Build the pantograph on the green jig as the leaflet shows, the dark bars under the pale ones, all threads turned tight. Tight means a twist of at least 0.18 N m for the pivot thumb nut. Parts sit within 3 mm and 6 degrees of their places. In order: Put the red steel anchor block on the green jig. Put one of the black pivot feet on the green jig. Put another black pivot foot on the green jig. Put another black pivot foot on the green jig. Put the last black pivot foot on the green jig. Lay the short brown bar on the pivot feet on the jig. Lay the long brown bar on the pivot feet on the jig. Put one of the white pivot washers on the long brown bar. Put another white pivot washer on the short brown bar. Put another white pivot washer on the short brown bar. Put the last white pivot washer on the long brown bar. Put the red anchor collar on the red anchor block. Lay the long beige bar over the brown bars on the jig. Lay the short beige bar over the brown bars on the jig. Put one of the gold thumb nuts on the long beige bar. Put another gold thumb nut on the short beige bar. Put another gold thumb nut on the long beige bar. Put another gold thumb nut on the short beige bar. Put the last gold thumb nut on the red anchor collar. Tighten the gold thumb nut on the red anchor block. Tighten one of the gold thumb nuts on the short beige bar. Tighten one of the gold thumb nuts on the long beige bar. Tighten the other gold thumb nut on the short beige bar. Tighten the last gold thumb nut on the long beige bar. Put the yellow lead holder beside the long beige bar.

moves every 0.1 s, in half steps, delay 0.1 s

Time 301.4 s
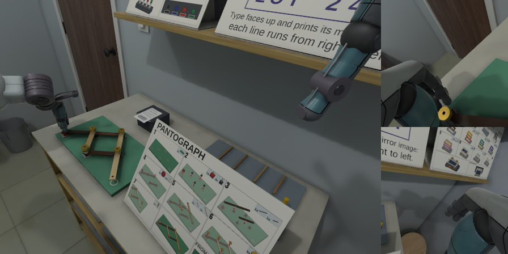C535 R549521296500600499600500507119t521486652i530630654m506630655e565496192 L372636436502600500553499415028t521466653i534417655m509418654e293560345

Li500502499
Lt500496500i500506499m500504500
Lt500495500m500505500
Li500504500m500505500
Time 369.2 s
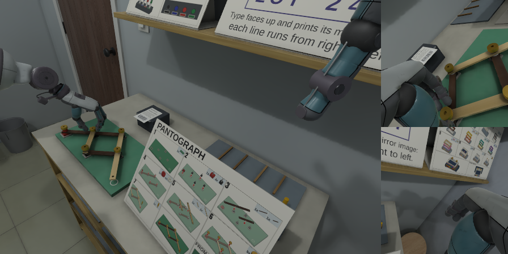C535 R549521296500600500600500507119t521486652i530630654m506630655e565496192 L402635435501600500407501464027t522466653i534419655m509418654e303531359

Lt499496500i500504500m500505500
Lt500499499i499501499m500501499
Lt500493498i499503499m499503498
Lt501488496i499505498m499505497
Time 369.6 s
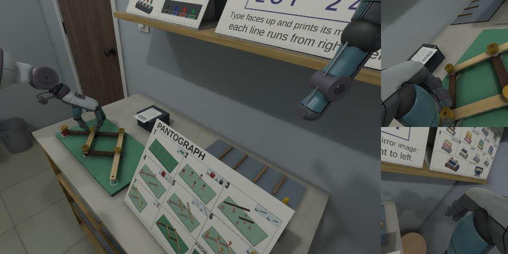C535 R549521296500600500600500507119t521486652i530630654m506630655e565496192 L402635435501600501407501464019t522463653i534423655m509423655e303531359

Lt501487497i499506499
L500500500500506500500i499506498m500506498
L498500500498530500500e499538506
L500500502500554500500i499507498
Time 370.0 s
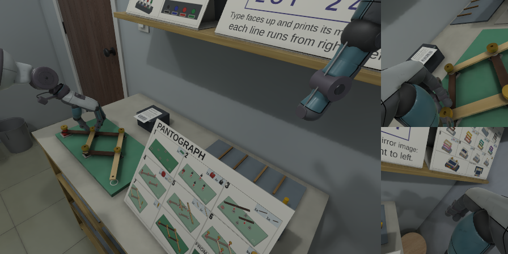C535 R549521296500600500600500507119t521486652i530630654m506630655e565496192 L402635435500600500406501465016t522460653i534423654m509423654e303531359

L500500502500570500500
L500500502498586500500
L500500502498600500500
L503502503498608500500
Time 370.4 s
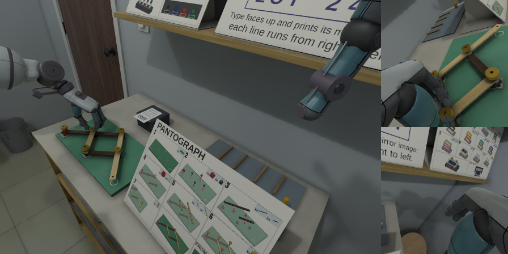C535 R549521296500600500600500507119t521486652i530630654m506630655e565496192 L402635435501600501401500511016t522460653i534424654m509424654e306541364

L503502503499610502500
L502500501499610502500
L502500501499608504500
L502500501499608504500
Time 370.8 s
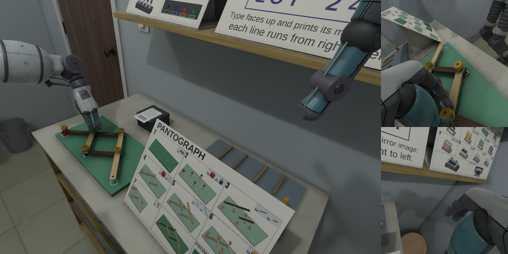C535 R549521296500600499600500507119t521486652i530630654m506630655e565496192 L402635435502600501436500577016t522460653i534424654m509424654e320546379

L502502500499610504500
L502502500499610504500
L502500500499602504500
L502500500499566504500
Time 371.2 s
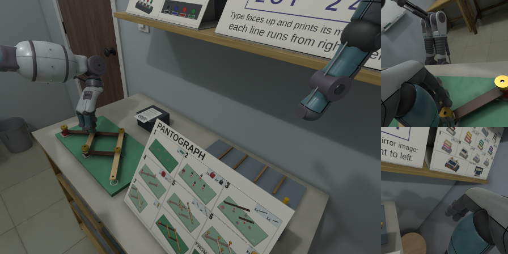C535 R549521296500600499600500507119t521486652i530630654m506630655e565496192 L403635435503600500508499600016t522460653i534424654m509424654e333549389

Lt499488496
hold
Lt499493498i499504499m500503499
Lt499493498
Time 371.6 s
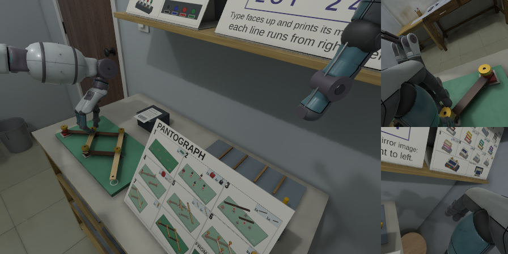C535 R549521296500600499600500507119t521486652i530630654m506630655e565496192 L403635435501600500537500593016t522460653i534424654m509424654e336550391

hold
L500500500500494500500t500496499i500502499m500502499
L498500500500482500500t500499500i500501500m500501500
L498500500500456500500t500501500i500499500m500499500
L498500500500426500500
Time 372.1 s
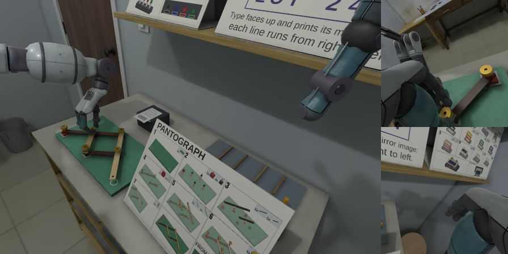C535 R549521296500600500600500507119t521486652i530630654m506630655e565496192 L403635435501600500531500595018t522462653i534423654m509423654e336550391

Re500500500 L498500500500406500500t500501500i500499500m500499500e454494470
L496500501500398500500i500499500m500499500
L498500499501394498500t500502500i500497500m500497500
L497500497501394498500
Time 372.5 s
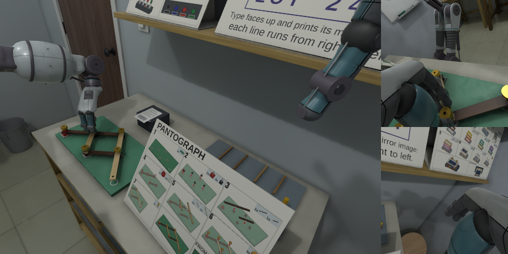C535 R549521296500600500600500507119t521486652i530630654m506630655e565496192 L403635436499600500473500596021t521463653i534422655m509421654e329549386

L498498499501396496500e423484434
L500498498501398496500t500501500i500499500
L498498499501398496500t500501500i500499500e425482423
L500498498501398498500m500499500
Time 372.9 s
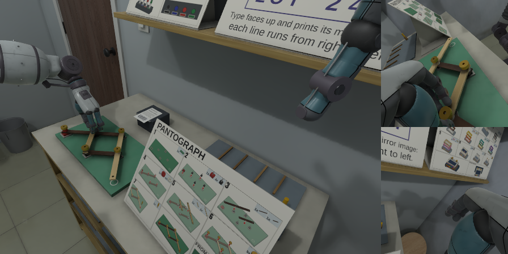C535 R549521296500600500600500507119t521486652i530630654m506630655e565496192 L402635435499600500415499553025t521465653i534419655m509419654e314545374

L500498498503404495500t500501500
L499500496503416495500
L500498498503424497500
L501498498501446498500
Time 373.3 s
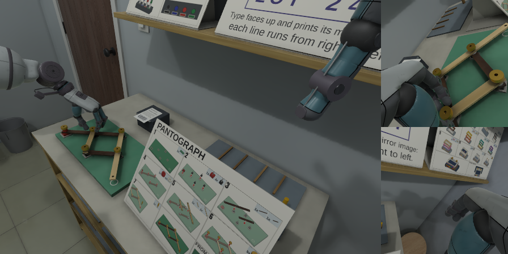C535 R549521296500600500600500507119t521486652i530630654m506630655e565496192 L402635435500600499401499488027t521466653i534418655m509418654e304538361

L503498497501474498500
hold
hold
hold
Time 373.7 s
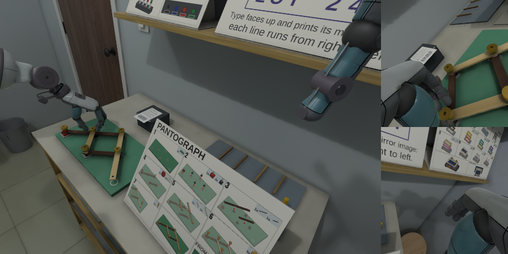C535 R549521296500600499600500507119t521486652i530630654m506630655e565496192 L402635435500600499407500464027t521466653i534418655m509418654e303531359

hold
Lt500499500i500502500m500502500
Lt500496500i500505500m500505500
Lm500505500
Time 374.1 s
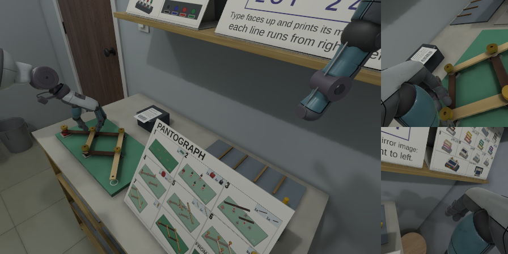C535 R549521296500600500600500507119t521486652i530630654m506630655e565496192 L402635435501600500407500464026t521465653i534419655m509419654e303531359

Lt500496500i500505500m500505500
Lt500500501m500501500
Lt501496499i500502499m500502499
Lt501491497i499503498m500504498
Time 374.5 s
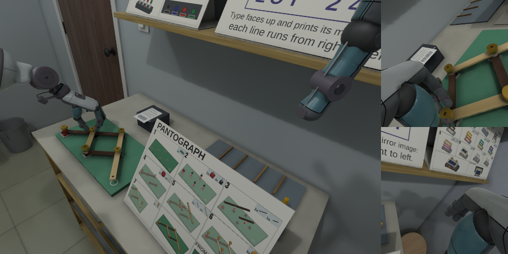C535 R549521296500600500600500507119t521486652i530630654m506630655e565496192 L402635435501600500407501464019t521463654i534424655m509423655e303531359

Lt501489497i499504499m500505498
L498500500500506500500i499504499
L498500500500532500500t501490498i499506499m499506498
L500500502500556500500t501490497i499507498
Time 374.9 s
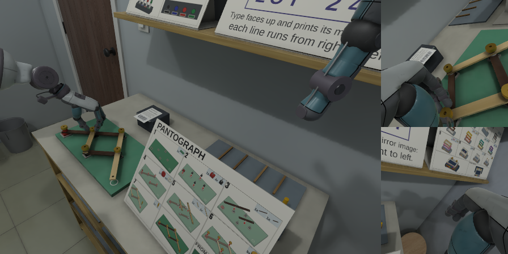C535 R549521296500600500600500507119t521486652i530630654m506630655e565496192 L402635435500600500405500468017t522461653i533424655m509423654e303532359

L500500502500574500500t501488497m500507498
L501502504500588500500i499507498e536552551
L500502502498600500500t500488497
L502502501499604502500
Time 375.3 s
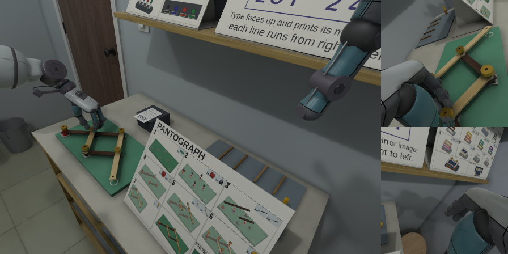C535 R549521296500600500600500507119t521486652i530630654m506630655e565496192 L402635435501600501403501523016t522461653i534424655m509424654e306542364

L502500501499604502500
L502502501499606502500t499490497i499506498m499505498
L500502502499606502500
L502502501499606504500t499491497i499505498m500504498
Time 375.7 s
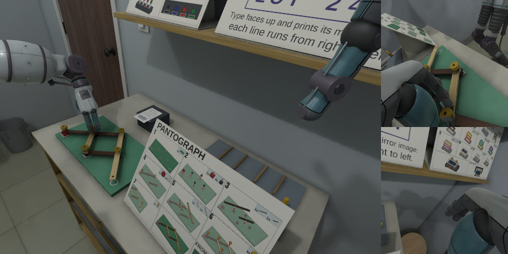C535 R549521296500600499600500507119t521486652i530630654m506630655e565496192 L402635435502600501444500583016t522461653i534424654m509424654e319547379

L502502501499604504500t499490497
L502500501499604504500t499489497m500505498
L502500500499592504500t499488497i499506499
L502500500501556504500
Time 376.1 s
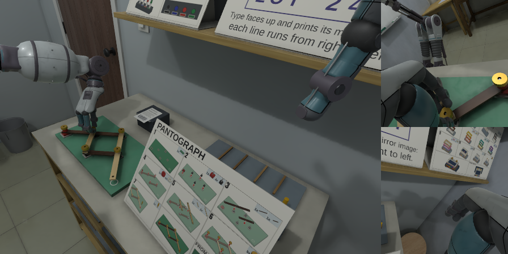C535 R549521296500600499600500507119t521486652i530630654m506630655e565496192 L403635435503600500514500599016t522461653i533424654m509424654e332549388

L500500500501522504500i499507498
L500500500501504504500
L500502500
hold
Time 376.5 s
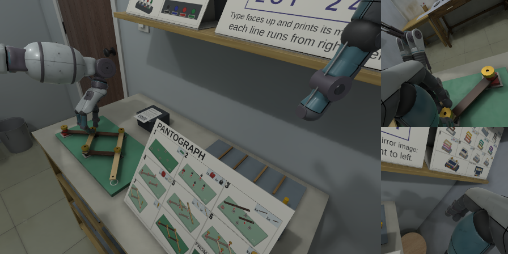C535 R549521296500600500600500507119t521486652i530630654m506630655e565496192 L403635435501600500530500595016t521461653i533424654m509424654e336550391

hold
L500500500500486500500t500491498i499505499m500505498
L498500500500468500500t500496499i500502499m500502499
L498500500500442500500t500500499i500500499m499500500
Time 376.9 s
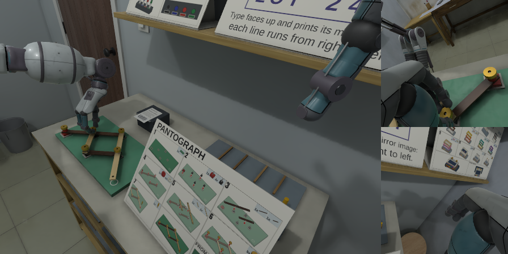C535 R549521296500600500600500507119t521486652i530630654m506630655e565496192 L403635435500600500523499597017t521461653i533424655m509424655e336550391

Re500500500 L498502500500418498500t501500500i500499500m500499500e461496474
L496500501500404498500t501500500
L498500500500400498500t501501500i500499500m500499500
L498500499500400498500t500502500i500498500m500498500
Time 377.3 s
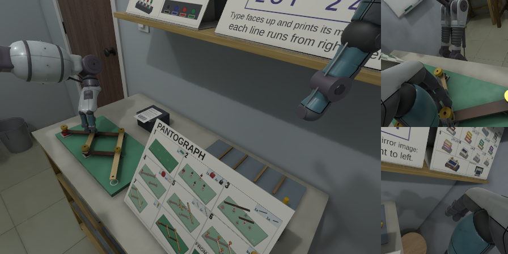C535 R549521296500600500600500507119t521486652i530630654m506630655e565496192 L403635435499600500466500594020t521463653i534423655m509422655e329549386

L498498499501400498500t500504500i500496500m500497500e426484437
L498498499501400498500t500502500
L498498499501400496500m500498500e425482425
L498498499501402496500i500499500
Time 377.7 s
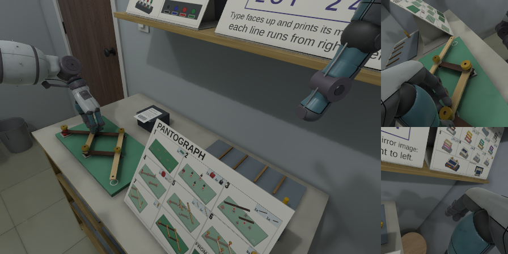C535 R549521296500600500600500507119t521486652i530630654m506630655e565497192 L403635435498600500413499550026t521466653i534419655m509419655e315546375

L497498497503404497500
L499498496503412497500e453460439
L500498498503422497500t500501501
L500500498501436498500
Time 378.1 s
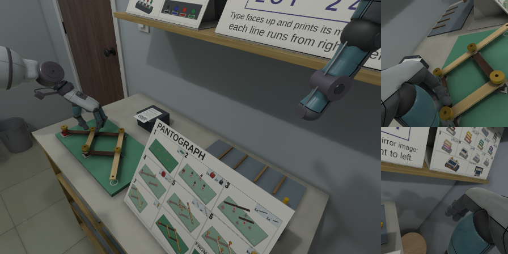C535 R549521296500600500600500507119t521486652i530630654m506630655e565496193 L402635435499600499401499487027t521466653i534418655m509418655e304539362

L500500498501462498500
hold
hold
hold
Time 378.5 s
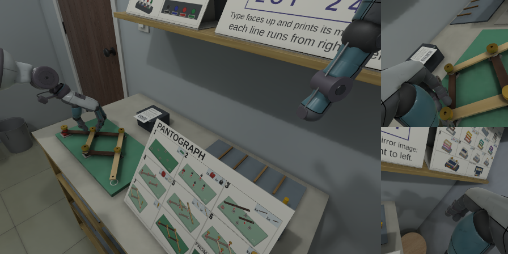C535 R549521296500600499600500507119t521486652i530630654m506630655e565496192 L402635435500600500407500464028t521467654i534418655m509418655e303532359

L500500500
Lt501497500i500501500m500501500
Lt501494500i500504500m500505500
Lt500493500i500505500m500506500
Li500505500
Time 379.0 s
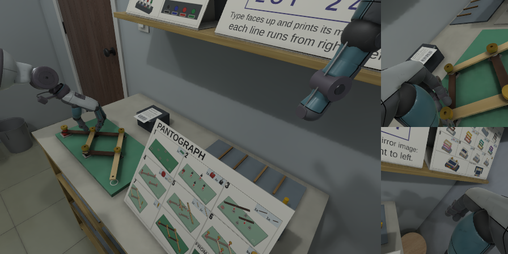C535 R549521296500600500600500507119t521486652i530630654m506630655e565496192 L402635435500600500407500464023t521464654i534420655m509420655e303532358

Lt500495499i500502500m500502499
Lt501490497i499503499m500503498
Lm500504498
L500500500500520500500t501494498m500503499
